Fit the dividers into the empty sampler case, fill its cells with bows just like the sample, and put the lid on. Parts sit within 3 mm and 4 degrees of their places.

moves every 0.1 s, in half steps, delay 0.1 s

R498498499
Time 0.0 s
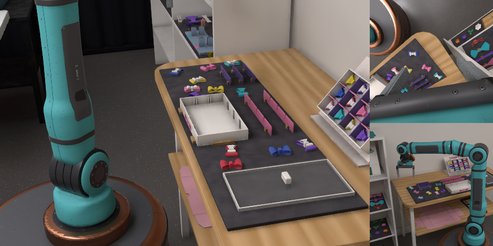C527 R488613693500600500523500597110

R501500492500502500500
R506502483500504500500
R517508464500510500500
R531516443500516500460
R548526415500524500460
R563534391500530500460
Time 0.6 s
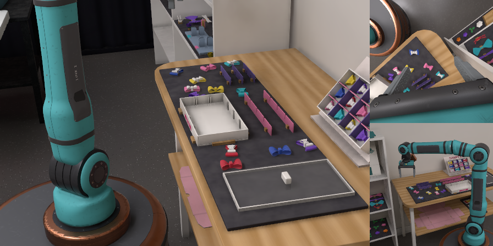C527 R491615689500600500527500596089

R575538372501536498460
R580542363501538498475
R584546358499540497500
R584546356498542499500
R585546354498542499500
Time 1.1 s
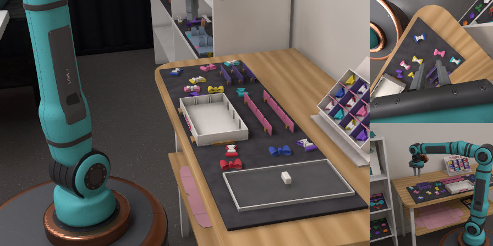C527 R505622666499600501548499588024

R585544354498542499500
R583544354499540497500
R585546354497540497500
R585546354497540497500
R585546354496542499500
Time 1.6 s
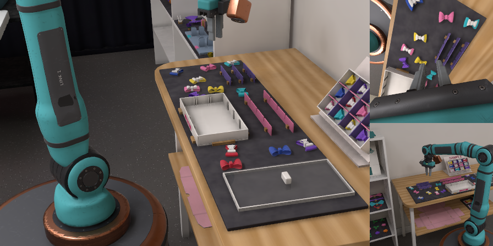C527 R523633636500600501572500569024

R585546354498542499500
R585546354498542499500
R585546354498540499500
R585546354498540499500
R585546354496540499500
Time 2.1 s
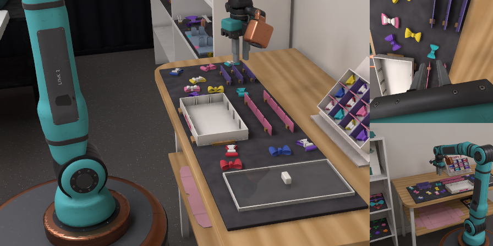C527 R540642608499600501588500547024

R584546356496540499500
R578544369496538499500
R568544384499532497500
R551540414499524497500
R531536443499516497500
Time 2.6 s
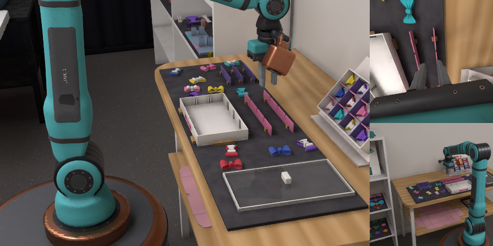C527 R555651583500600501597500523024

R515528469
R507516486498504499500
R502506494
hold
hold
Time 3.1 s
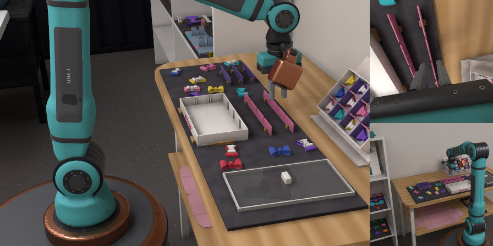C527 R559656578500600500598500518024

hold
hold
hold
R498496499
hold
hold
R496496499
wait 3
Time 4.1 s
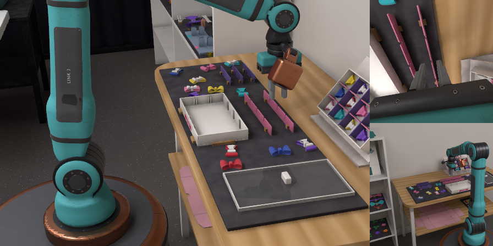C527 R558655578500600500598500518024

R498506499
R498516499
R498532499
R496544499
R496544499
R496534499
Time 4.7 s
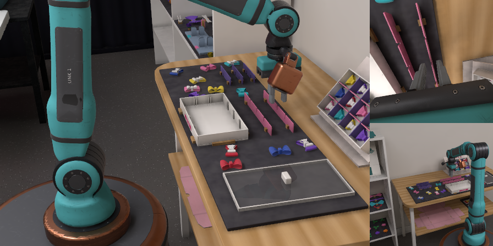C527 R558659578500600500598500518024

R498520499
hold
R498504499
hold
R498498499500500500476
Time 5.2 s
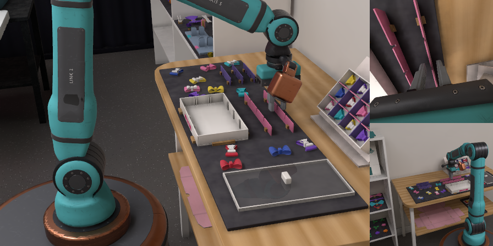C527 R558664577500600500598500518024

hold
hold
hold
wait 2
R498488499
R498476499
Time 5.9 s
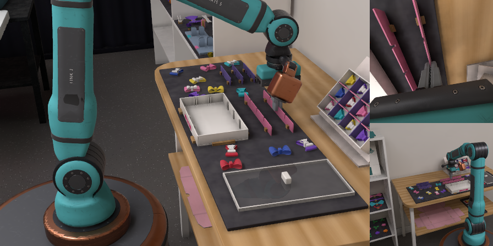C527 R558664577500600500598500518002

R498458499
R496444501
R484432498
R464428493
R426442486498500499500
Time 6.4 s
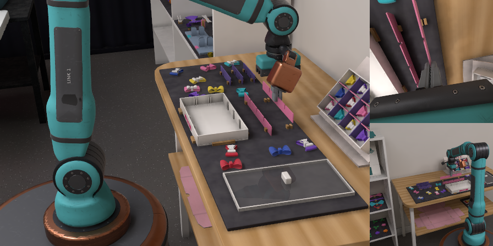C527 R557655577500600500598500518002

R389464478496500499500
R355484472
R336494470494500500500
R338502471
R354508474496500501500
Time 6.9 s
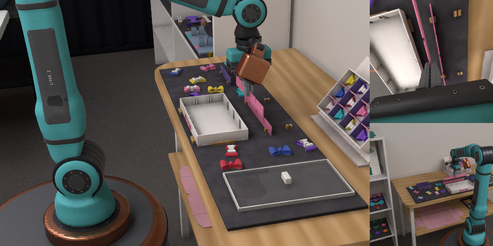C527 R534650573501600498598499518002

R392518480
R430524487497500501500
R464520493
hold
hold
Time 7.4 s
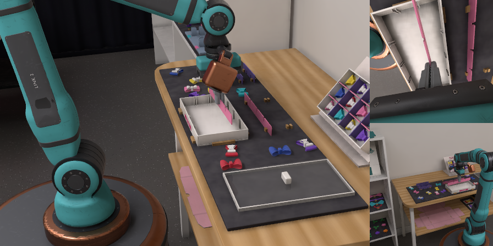C527 R517654570501600496598500518002

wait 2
R498500499
R498502499
R500508500
R499510502498502499500
R499512502
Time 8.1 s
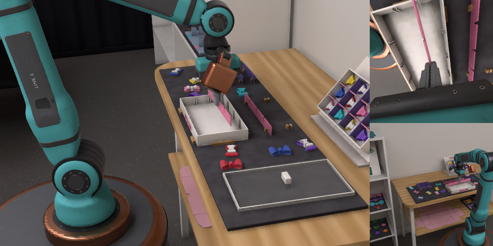C527 R517655570500600496598500518002

R499512504
R499514504
R499514504
R497514501502500501500
R498514499
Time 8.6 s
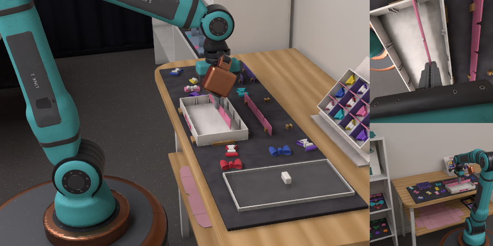C527 R517658570501600495599500517002

R498514499504500499500
R498514499506500500500
R498514499
R498512499506500500500
R498512499
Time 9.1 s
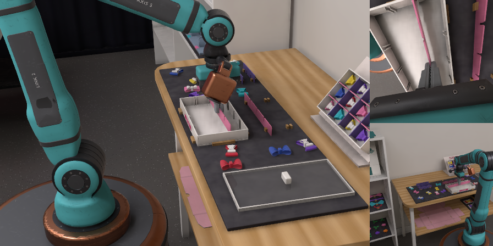C527 R517661570500600498599500517002

R498512499
R498512499
hold
hold
hold
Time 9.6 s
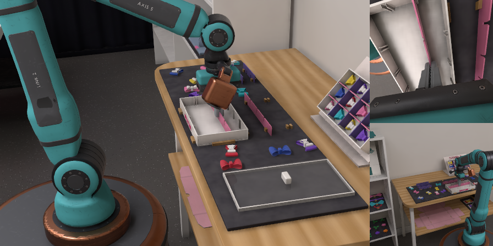C527 R517663570500600500598500517002

R500500500500500500515
hold
hold
hold
R498496499
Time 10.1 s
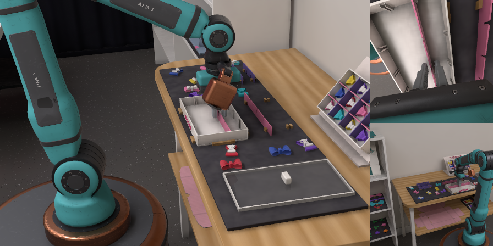C527 R517664570500600500598500517017

R498488499
R498476499
R497460501
R499446502
R511434504
R532432505
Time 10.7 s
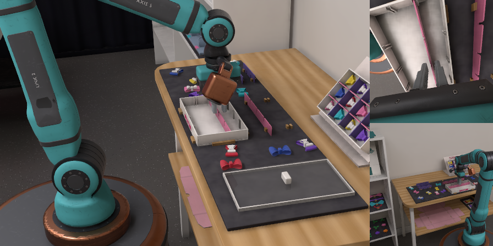C527 R517658570500600500598500517017

R568450512
R602476518500500500508
R623502524
R627516525
R598524519
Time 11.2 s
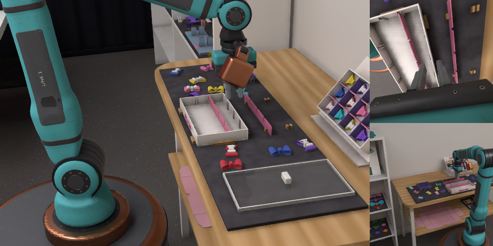C527 R533651573500600499598500517025

R564528513
R532522505
R512512502
hold
hold
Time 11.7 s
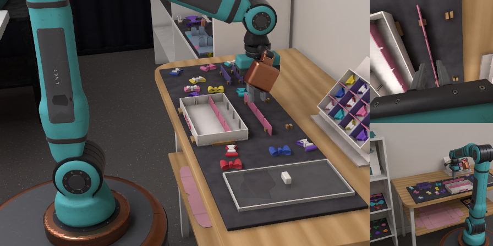C527 R544656575500600499598500517025

hold
R498506499
R498516499500498500500
R498532499
R498544499
R498542499
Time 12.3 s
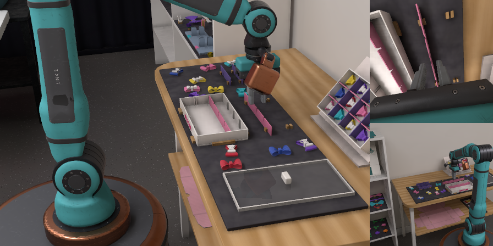C527 R544658575500600500598500518025

R498534499
R497520501
R497510501
hold
R498500499
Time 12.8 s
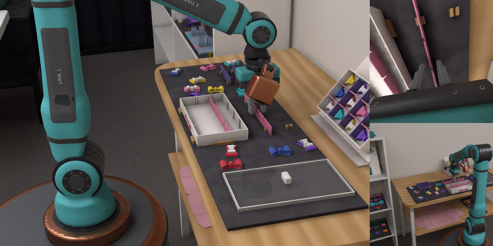C527 R544665575500600500598500518025

R498498499500500500476
hold
R498498499
hold
hold
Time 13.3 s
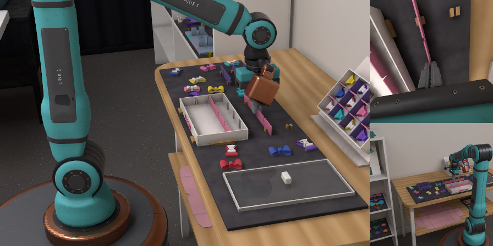C527 R544665575500600500598500518002

hold
R498488499
R498476499
R498458499
R496444499
R486434497
R470430495
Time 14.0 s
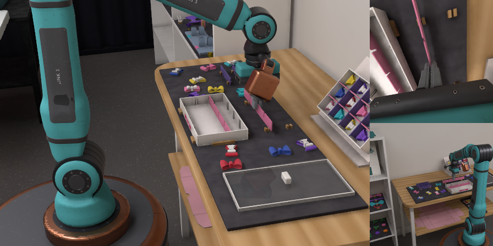C527 R543659575500600499598500518002

R436442489
R400462483498500499500
R367482475496500499500
R346494472494500498500
R350504473
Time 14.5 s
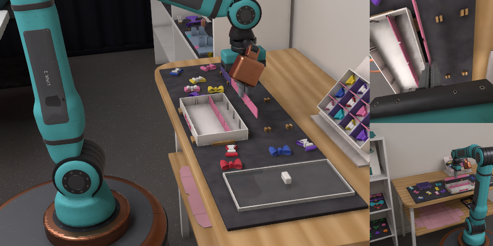C527 R528650572501600499598500518002

R367510475496500501500
R404518482
R440524489497500501500
R470520495
hold
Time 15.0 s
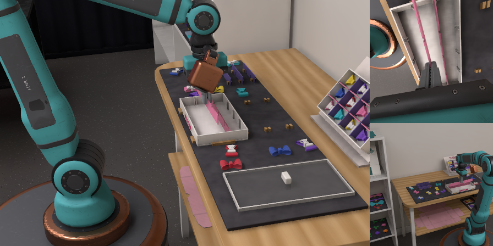C527 R507653568501600496598500518002

hold
hold
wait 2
R497502501
R497506501498500499500
R499510502
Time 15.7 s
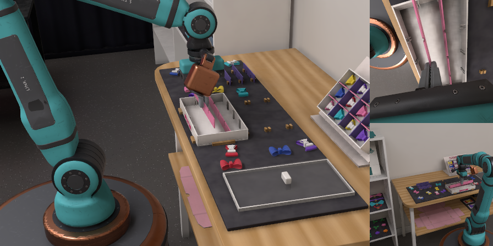C527 R506655568501600496598500518002

R499512502
R499512504
R497514503
R497512503
R497514501
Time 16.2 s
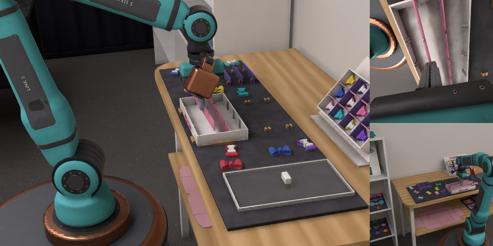C527 R506657568501600495598500518002

R500514500502500501500
R498514499504500501500
R498514499506500502500
R498514499
R498512499504500499500
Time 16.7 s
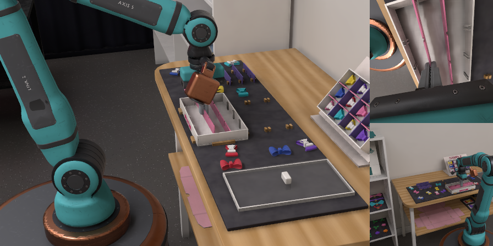C527 R506661568500600497598500518002

R498514499504500499500
R498512499
R498512499
hold
hold
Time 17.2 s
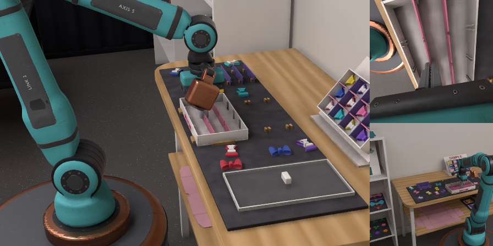C527 R506663568500600499598500518002

hold
hold
R500500500500500500515
hold
hold
hold
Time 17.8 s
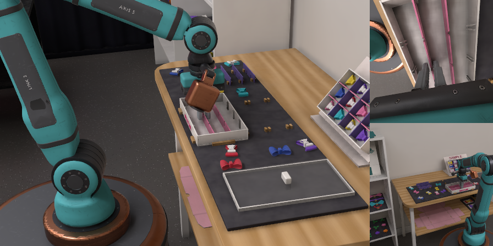C527 R506664568500600500598500518017

R497492501
R497482501
R497468501
R498452499
R502438507
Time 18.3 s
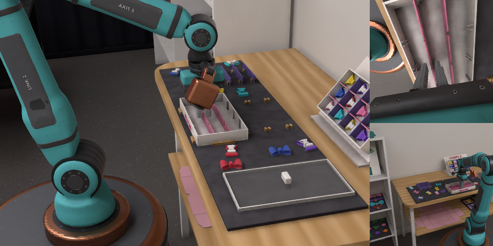C527 R506660568500600500598500518017

R503428520
R512436549
R520456584
R533478621500500500508
R539494649
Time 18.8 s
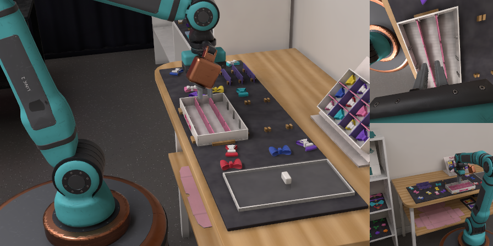C527 R508650576500600499598500518017

R544502665502500501500
R545506674
R546506678
R545506680
R545506680
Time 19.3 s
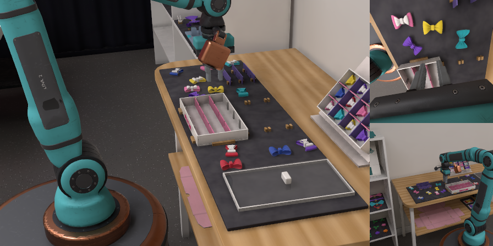C527 R518651611500600499598500518025

R546506678
R545508670
R539510655
R531516624
R520522584
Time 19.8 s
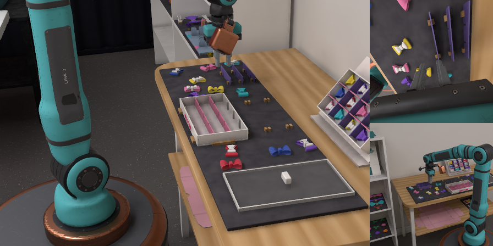C527 R526652640500600499598500518025

R511522546
R503516520
hold
hold
hold
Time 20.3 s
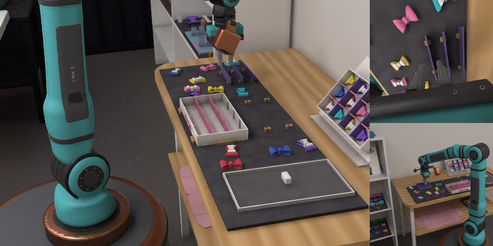C527 R528656649500600500598500518025

hold
R499506497
R499516497
R501532498
R500544500
R500542500
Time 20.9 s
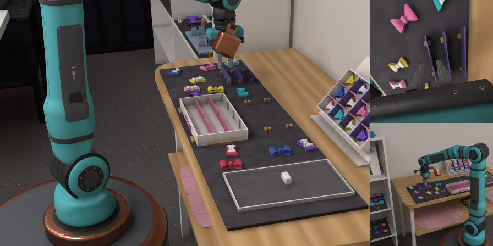C527 R528660648500600500598500518025

R498534499
R498520499
hold
R498502499
hold
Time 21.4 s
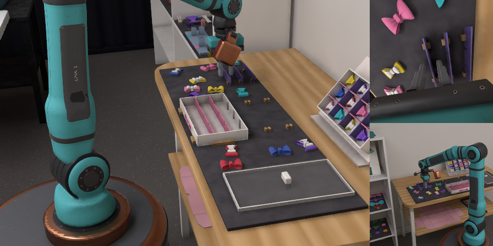C527 R528665649500600500598500518025

R499498497500500500476
hold
hold
hold
R498498499
hold
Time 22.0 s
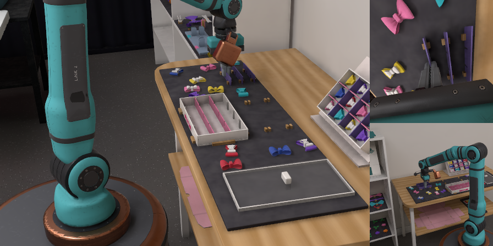C527 R528665648500600500598500518002

hold
R498488499
R498476499
R498458499
R497444497
R496434488501494498500
R495430473500486500500
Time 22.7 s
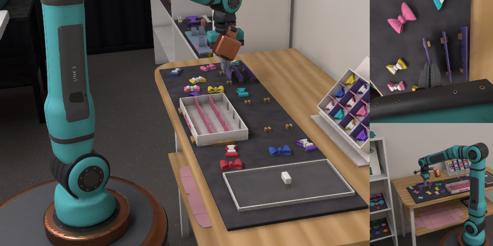C527 R528658648500600500598500518002

R491442443500474500500
R487462414500460500500
R481482382500446500500
R476494361500434500500
R475498346500426500500
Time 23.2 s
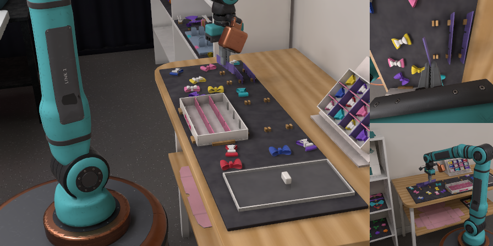C527 R526651632500600500590500544002

R474500337500422500500
R474500333500420500500
R473500330499420497500
R472500332499420497500
R472500332499420497500
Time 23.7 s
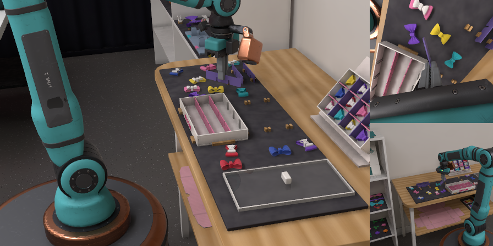C527 R522651604499600501560499580002

R472500332498420499500
R474502333498422499500
R474500337496424499500
R476502349496430499500
R480506369496438499500
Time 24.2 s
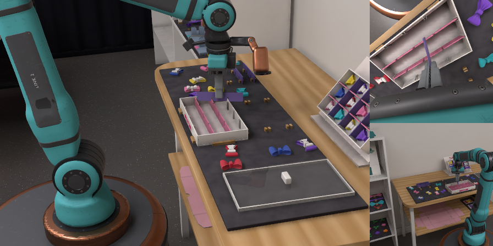C527 R517651569500600501507499600002

R483512394498450499500
R489518426498464499500
R491522454498478499500
R496518477
hold
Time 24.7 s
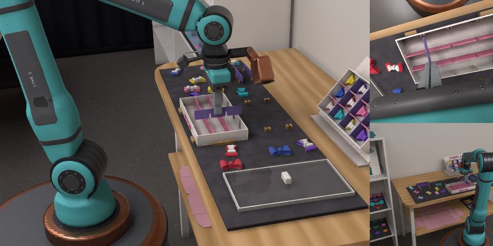C527 R515654555500600501483499599002

hold
hold
R498498499
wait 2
R496502501
R494506500
R494510500
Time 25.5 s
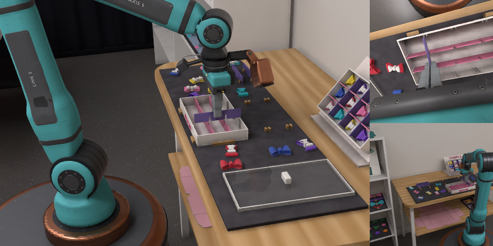C527 R514656554500600500482500598002

R494512500
R496512499
R498514499
R498514499
R497514501
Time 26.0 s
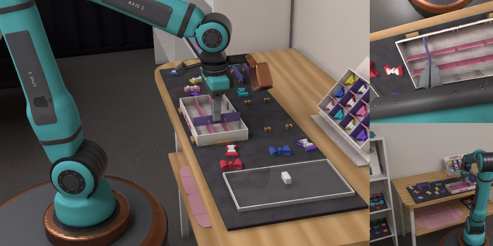C527 R514658554500600500482500598002

R497516501
R497514501
R500514500
R500514500
R498514499
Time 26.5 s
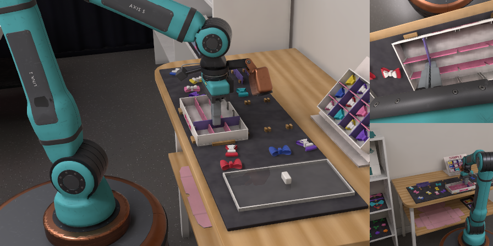C527 R514662554500600500482500598002

R498514499
hold
hold
hold
hold
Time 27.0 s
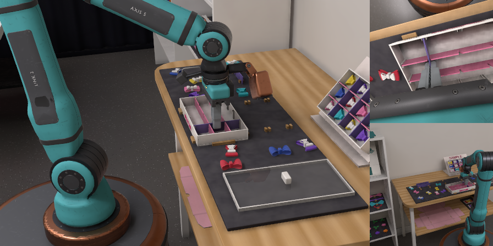C527 R514664554500600500482500598002

R497500501500500500515
hold
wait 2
R500496500
R500488500
R500476500
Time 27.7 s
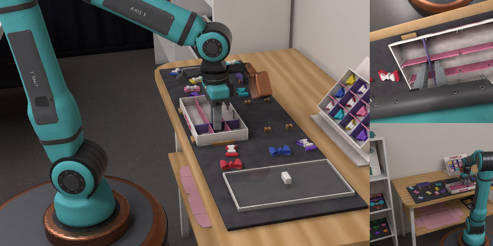C527 R514664554500600500482500598017

R498460499
R497444501500502500500
R500432511500506500500
R505428527500512500500
R513444558500526500500
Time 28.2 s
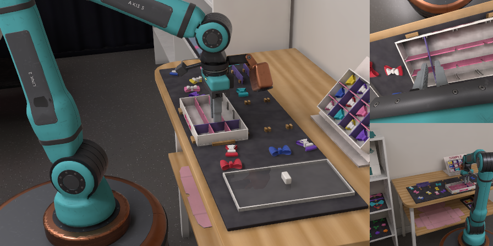C527 R514655555500600500484500599017

R520464586500540500508
R529486619500556500500
R534496640500566500500
R536502658500572500500
R538504665502576501500
